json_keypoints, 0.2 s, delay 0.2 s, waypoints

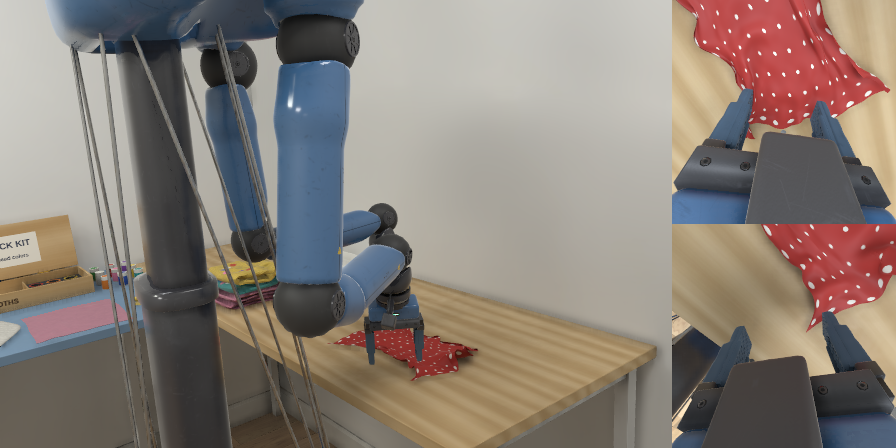R 283 -32 854, 9 18 -98, 90 -43 0, 83. L 393 178 854, -9 -18 -98, -90 44 0, 68. Base. Camera -304 -1041 1368, 42 88 -20, 89 -44 -7
{"right": {"points": [272.0, -53.8, 971.5, 236.4, -9.6, 853.9, 329.4, -54.4, 854.2]}, "left": {"points": [404.5, 200.5, 971.8, 353.7, 197.9, 854.5, 433.0, 159.1, 854.2]}, "base": [0.0, 0.0, 0.000]}

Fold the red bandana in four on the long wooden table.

{"right": {"points": [257.6, -23.8, 971.5, 236.1, 27.8, 854.0, 311.5, -38.2, 854.0]}, "left": {"points": [429.9, 170.3, 971.8, 383.0, 177.8, 854.5, 444.2, 125.8, 854.2]}, "base": [-0.3, 0.4, 0.000]}
